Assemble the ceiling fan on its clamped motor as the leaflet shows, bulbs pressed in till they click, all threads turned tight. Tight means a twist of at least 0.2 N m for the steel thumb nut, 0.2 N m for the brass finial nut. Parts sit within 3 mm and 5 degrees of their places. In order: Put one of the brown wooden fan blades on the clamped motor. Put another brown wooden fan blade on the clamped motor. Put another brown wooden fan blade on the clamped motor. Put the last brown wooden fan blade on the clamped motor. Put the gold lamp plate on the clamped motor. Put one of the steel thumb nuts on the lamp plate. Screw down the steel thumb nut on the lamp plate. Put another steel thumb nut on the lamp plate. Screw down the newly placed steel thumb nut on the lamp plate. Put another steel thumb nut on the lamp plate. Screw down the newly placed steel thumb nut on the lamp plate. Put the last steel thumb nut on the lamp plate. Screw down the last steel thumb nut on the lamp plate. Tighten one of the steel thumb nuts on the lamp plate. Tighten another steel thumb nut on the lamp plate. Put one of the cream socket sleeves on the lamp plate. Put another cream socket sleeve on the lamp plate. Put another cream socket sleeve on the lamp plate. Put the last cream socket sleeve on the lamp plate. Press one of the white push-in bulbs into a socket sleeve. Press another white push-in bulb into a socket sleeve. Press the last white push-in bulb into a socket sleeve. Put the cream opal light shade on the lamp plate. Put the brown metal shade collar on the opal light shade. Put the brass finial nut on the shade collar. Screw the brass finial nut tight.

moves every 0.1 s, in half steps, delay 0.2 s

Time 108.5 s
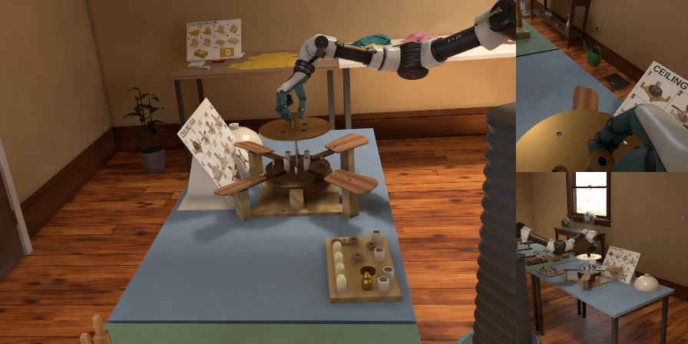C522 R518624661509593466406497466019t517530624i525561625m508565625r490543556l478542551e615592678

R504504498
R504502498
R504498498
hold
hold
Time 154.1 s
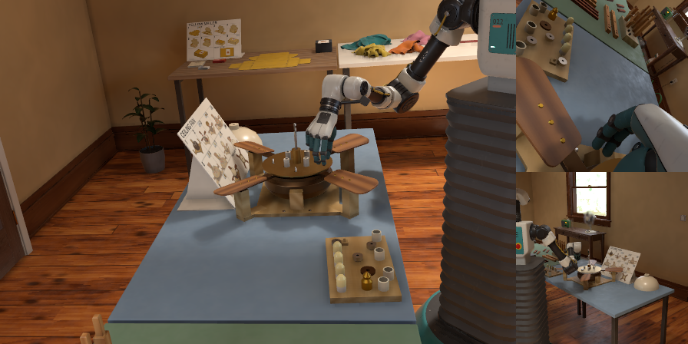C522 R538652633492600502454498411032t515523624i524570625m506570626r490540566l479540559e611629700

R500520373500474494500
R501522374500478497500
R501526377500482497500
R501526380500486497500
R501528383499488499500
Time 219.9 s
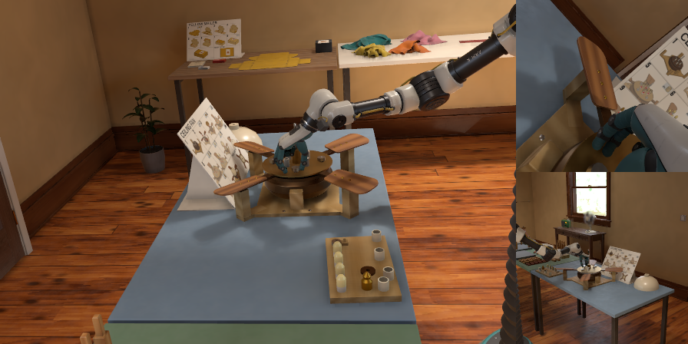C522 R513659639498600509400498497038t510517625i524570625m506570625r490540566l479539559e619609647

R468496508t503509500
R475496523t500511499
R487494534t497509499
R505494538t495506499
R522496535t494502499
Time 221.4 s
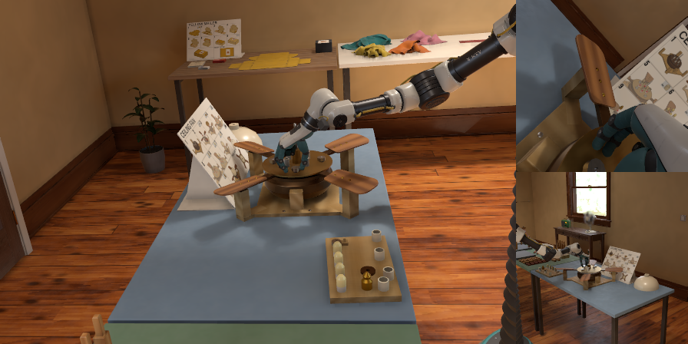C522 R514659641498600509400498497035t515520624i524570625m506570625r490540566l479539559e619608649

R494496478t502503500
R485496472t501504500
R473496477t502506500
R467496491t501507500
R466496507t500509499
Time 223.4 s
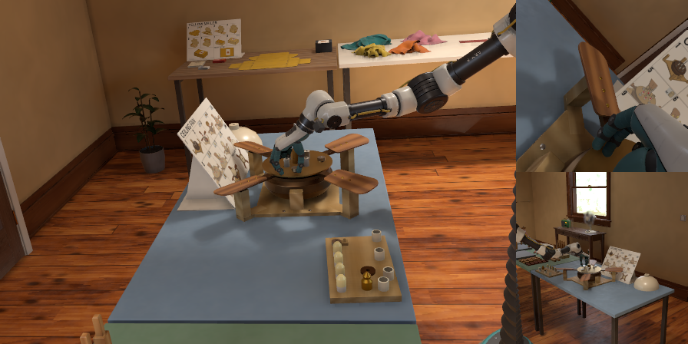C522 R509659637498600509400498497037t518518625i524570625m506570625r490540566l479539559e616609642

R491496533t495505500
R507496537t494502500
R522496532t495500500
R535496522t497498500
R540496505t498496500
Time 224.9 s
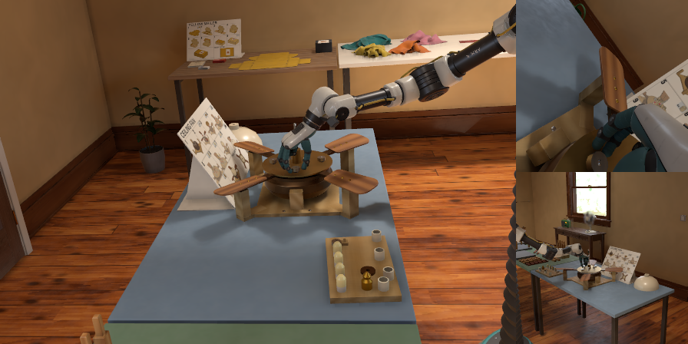C522 R516659641495600508405498468032t515523625i524570625m506570625r490540566l479539559e621604655

R504494498500448500500
R504496496500472500500
hold
hold
hold
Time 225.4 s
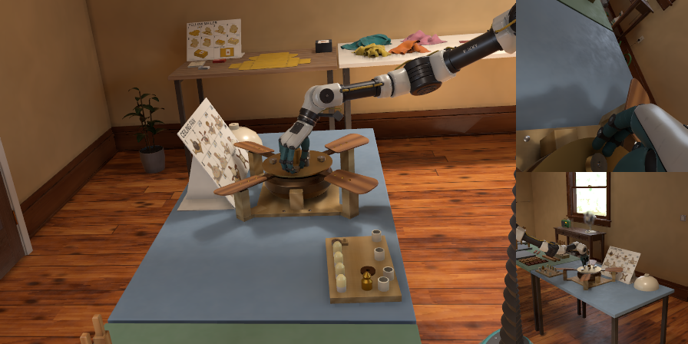C522 R516659641491599506427497432032t515523625i524570625m506570625r490540566l479539559e616599654

hold
Rt500506500i500497501m500495500
hold
Rt500506500i500496500m500495500
Rt500505500i500493500m500495500
Rt499500500m500495500
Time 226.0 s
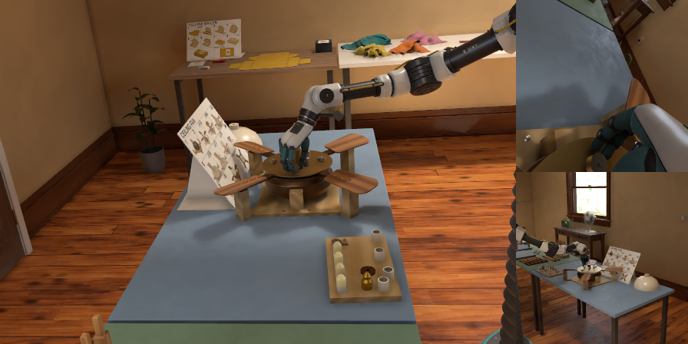C522 R516659641491599506426498432024t516528625i524567626m506566625r490540566l479539559e616599654

Ri500494500m500499500
Rt500507498i499497499m500497499
Rt501520494i499492497m499493496r500500498l500500498
Rt503530489i498488495m499487494r500500497l501500497
Rt502526491m499489495
Rt502523492i498490496r500500497l501501497
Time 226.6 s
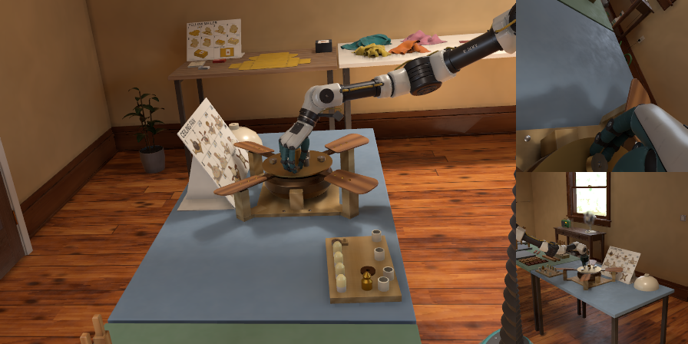C522 R516659641491599506426498432017t516530624i524562626m506563625r490540565l478539558e616599654

R501494499500516500500t501522492r500500497
R501494499500532500500l500500498
R501494499501542501500t502524491i498489496r500500497l500500498
R501494499500544503500t503527490i498488496m500487495l500500498
R501494499499544501500t503528489i498487496r500501497l500501498
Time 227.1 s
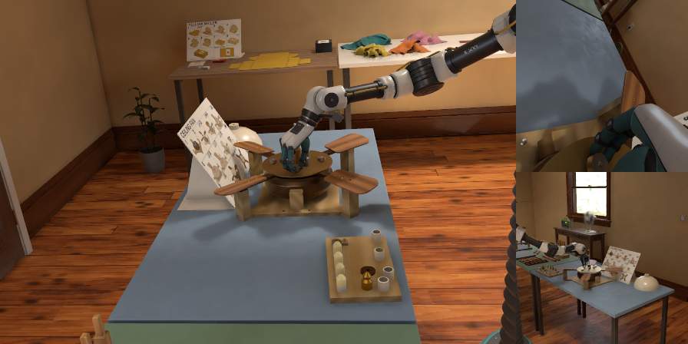C522 R516659641493599507417498444016t515531624i524561625m506563625r490540561l479540555e618600656

R501494499500544500500m500486494l500501498
R501494499500544500500t504529488i497487495m499485493r500501498
R501494499501544501500t505531487i497486495m499484493l500501499
R500494500501544501500t506531487i497487495r499501499l500501499
R500494500500544500500
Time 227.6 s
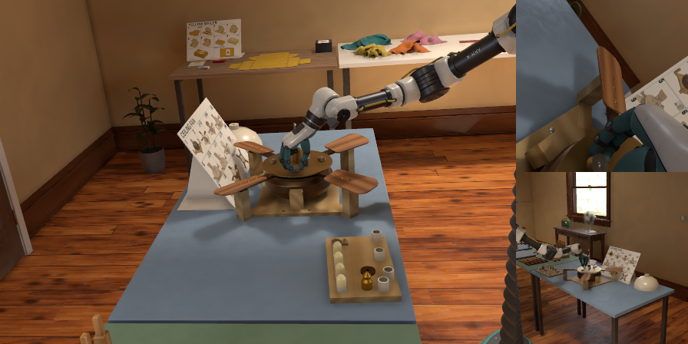C522 R516659641495599509402497479016t513531624i524560625m506563625r490541557l478541552e621605655

R501494501500544500500
R501494501501544499500t508531486r500502499
R501494501501544499500
R501494501503544500500t510531487m499483492
R503494503501534501500
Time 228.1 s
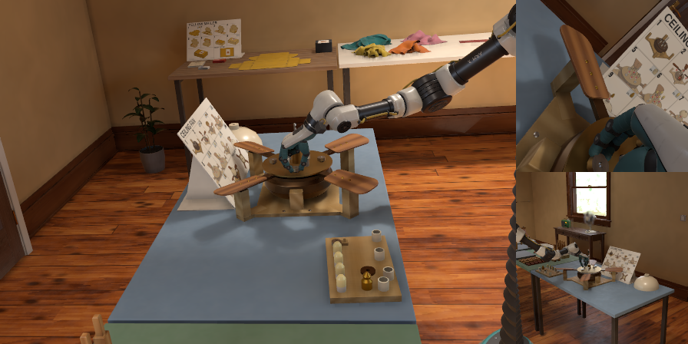C522 R515659641500599510402498518015t511531624i524559625m507564626r490542556l478542551e621611647

R503494503500524500500
R503494503501518499500t512532487
R503494503501516499500
R504494501500514500500t513532487
R504494501500516500500
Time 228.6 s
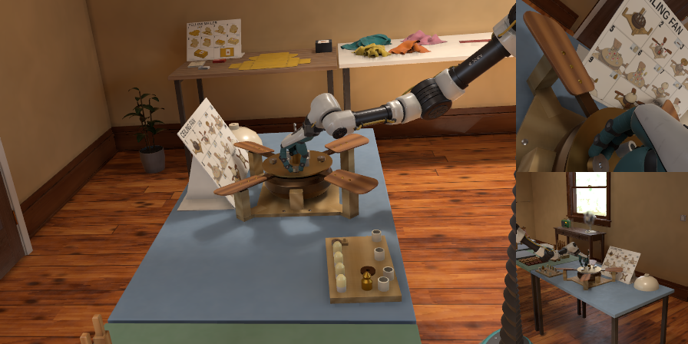C522 R515659641502599510409497541015t511531624i524558625m508564626r490543556l478542551e618613638

R503494503500516500500t514532486m498482491
R503494503501516499500
R504494504501514499500
R504494504500516500500t515532486m498481491
R504494504501516501500
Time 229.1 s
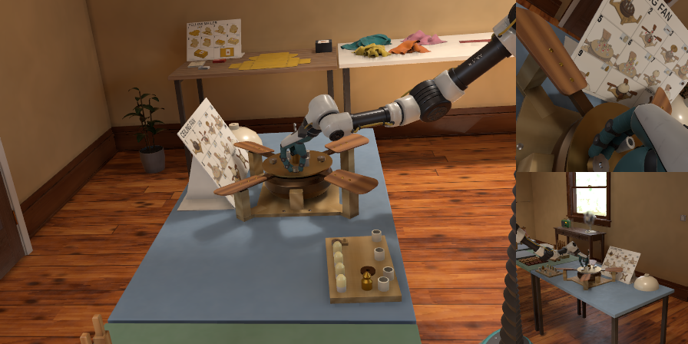C522 R515659641504599510415498553015t511531624i525558625m508564625r490543556l478542551e616613634

R504494501501516501500
R504494501t516532486
hold
hold
Rt510519494i498494498m498489496
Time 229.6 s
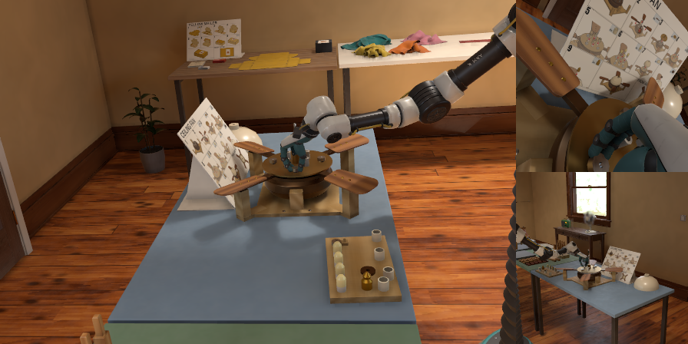C522 R515659641504599510421497561015t512531624i525558625m508564625r490543556l478542551e615612630

Rt500502500i500499500m500499500
Rt499498500i500502500m500502500
Rt499496500i500504500m501504500
Rt501492499i500510500m500508499r500499502l500499501
Rt503493500i499511500m499506500r500497503l500499504
Rt503496500i498509500m499502500r500497505l500499503
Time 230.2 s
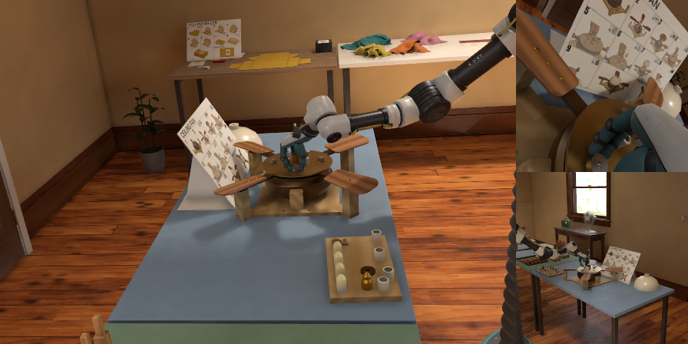C522 R515658641504599510421497561022t511527624i525562625m508568626r490543556l478542551e614612630

Rt502500500i499503500r500499506l501499505
R504484496t501501500r500500505l500500503
R505460491499502499500t501501500r500499503l500500503
R512450470499504501500r500500502l500500502
R524466429497508503500r500500502
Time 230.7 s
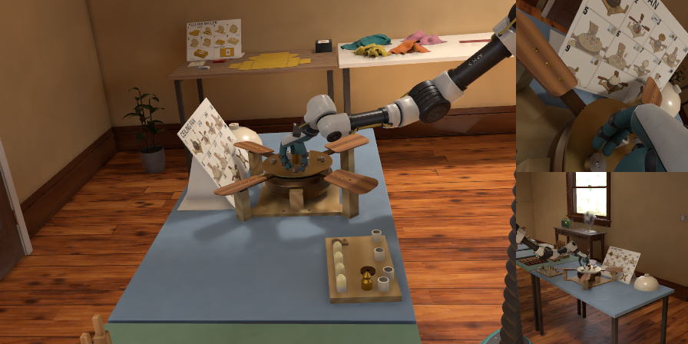C522 R516657641504599510421497562033t514523624i524571625m507571626r490540563l478540557e614612630

R534492394496512502500
R537504380496514502500l501500501
R538510379494514503500
R541516379494512503500l500499501
R539518383494512503500l500499501
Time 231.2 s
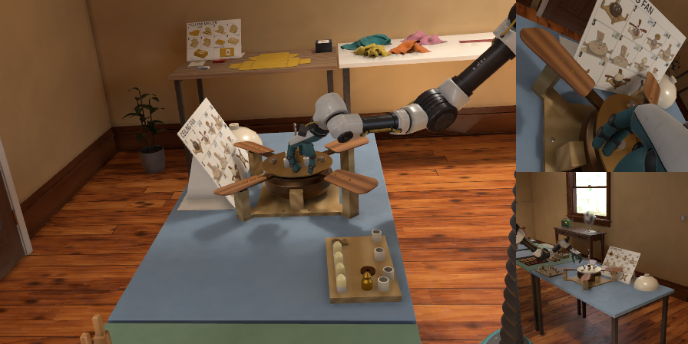C522 R522653619503600507428497569033t515523624i524571625m507571626r490540566l479540559e616616621

R541524382494510500500
R539528383496510502500
R539530383496508502500
R537532392496506502500
R533530404496506502500
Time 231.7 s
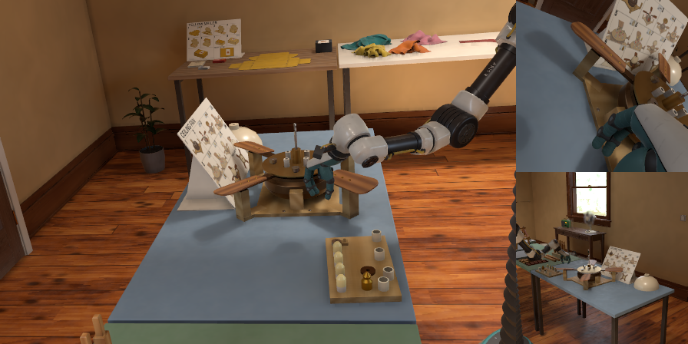C522 R531659587501600502435499576033t515523624i524571625m507571626r490540566l478539560e622621599

R526530423499504501500
R518532449
R511528471
R507514490
R504500498499500501500
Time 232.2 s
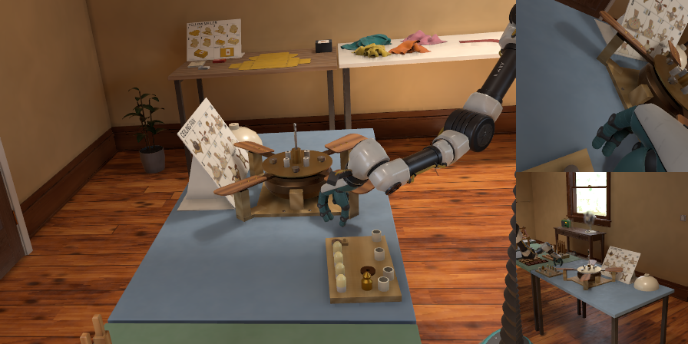C522 R538669567500600501437500578033t515523624i524571625m507571626r490540566l478539560e626619583

hold
R503496500
R503506500t500498500i499501500m500501499
R500524500
R500540500500502500500m500501500
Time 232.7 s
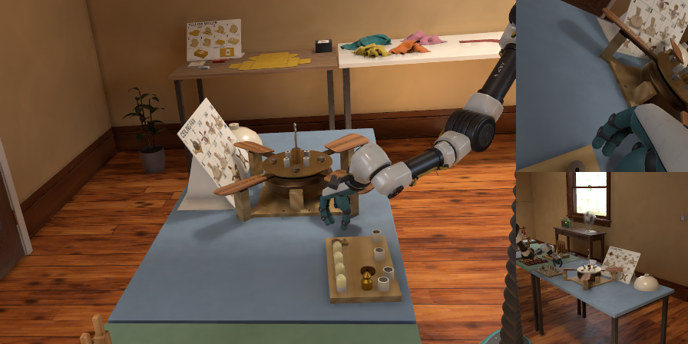C522 R538670566500600500437500578033t515523624i524571625m507571626r490540566l478539560e627619582

R500548500
R503544500
R503536500
R503522500
hold
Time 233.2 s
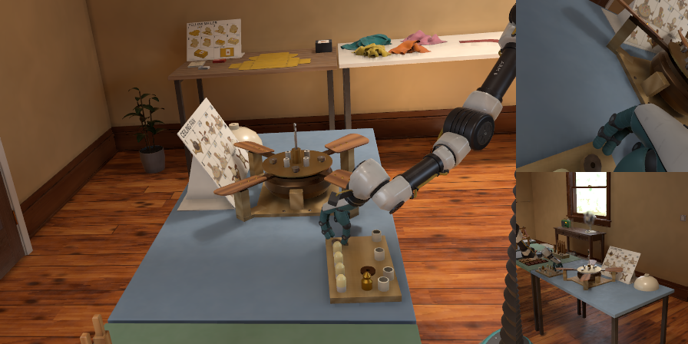C522 R537681567500600500438500579036t515521624i523572625m507572625r490540566l478539560e625617580

R503498500
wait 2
Rt500511500i500491500m499489500
Rt500512500i500489500m499488500
Rt500506500i500495500m500495500
Rt501504499m500499499l500500499
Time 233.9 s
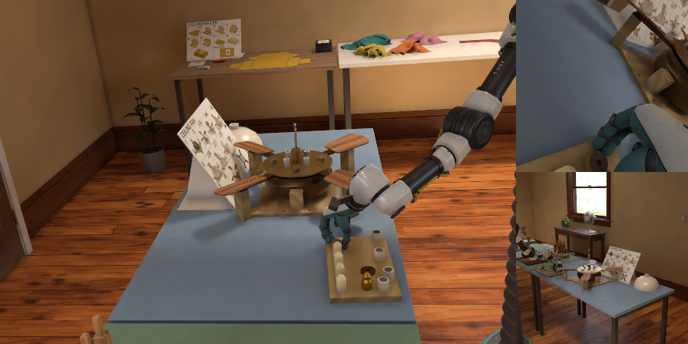C522 R537684567500600500438500579032t515523624i523570625m507570626r490540566l478539560e625616580

Rt501510497i500498499m500497498r500500497l501500497
Rt502513496i499495498m500494497
R503484500i499494498r500500497
R501458501t501512497i499492498m500492497r500500497l501501498
R498434514500496500500l501501498
